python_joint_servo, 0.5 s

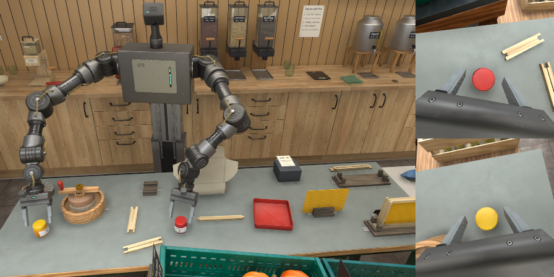R joints 71 40 -113 58 -21 1 -81, 689 -409 931, 51 15 -85, 27 -96 0, 82. L joints 74 27 -115 85 -31 -31 -56, 617 184 931, 49 -12 -86, -24 -97 0, 82. Torso joints 938. Base. Camera 1576 358 1910, -86 -5 -51, -7 100 1
right.servo_j([1.242, 0.699, -1.972, 1.015, -0.364, 0.010, -1.420])
right.gripper.move(0.082)
left.servo_j([1.286, 0.470, -2.013, 1.479, -0.536, -0.540, -0.977])
left.gripper.move(0.082)
torso.move(0.938)
base.move(0.000, 0.000, 0.000)

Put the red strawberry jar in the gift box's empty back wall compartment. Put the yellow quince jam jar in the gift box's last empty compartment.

right.servo_j([1.178, 0.648, -1.973, 0.905, -0.320, 0.046, -1.437])
left.servo_j([1.230, 0.445, -2.028, 1.395, -0.463, -0.517, -1.030])
